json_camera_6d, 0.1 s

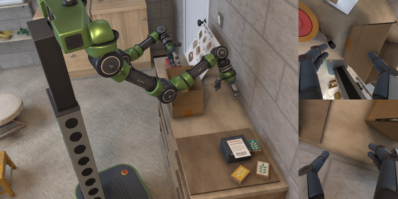R 420 -39 1627, 9 72 69, -63 -50 60, 97, tips 0 -58 145, 12 57 147, -12 57 147. L 175 -226 1946, 34 92 21, 27 12 -95, 99, tips 0 59 145, 12 -58 146, -12 -58 147. Base. Camera 1193, -8 -79 -61
{"right": {"position": [0.420, -0.039, 1.627], "rotation": [-0.775, 0.481, -0.409, -0.626, -0.495, 0.603], "gripper": 0.097, "thumb": [0.000, -0.058, 0.145], "index": [0.012, 0.057, 0.147], "middle": [-0.012, 0.057, 0.147]}, "left": {"position": [0.175, -0.226, 1.946], "rotation": [0.899, -0.384, 0.209, 0.273, 0.118, -0.955], "gripper": 0.099, "thumb": [0.000, 0.059, 0.145], "index": [0.012, -0.058, 0.146], "middle": [-0.012, -0.058, 0.147]}, "base": [0.000, 0.000, 0.000]}

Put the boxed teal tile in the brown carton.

{"right": {"position": [0.455, 0.019, 1.589], "rotation": [-0.881, 0.391, -0.268, -0.457, -0.549, 0.700], "gripper": 0.097, "thumb": [0.000, -0.058, 0.145], "index": [0.012, 0.057, 0.147], "middle": [-0.012, 0.057, 0.147]}, "left": {"position": [0.175, -0.226, 1.946], "rotation": [0.899, -0.384, 0.209, 0.273, 0.118, -0.955], "gripper": 0.100, "thumb": [0.000, 0.059, 0.145], "index": [0.012, -0.058, 0.147], "middle": [-0.012, -0.058, 0.147]}, "base": [0.000, 0.000, 0.000]}
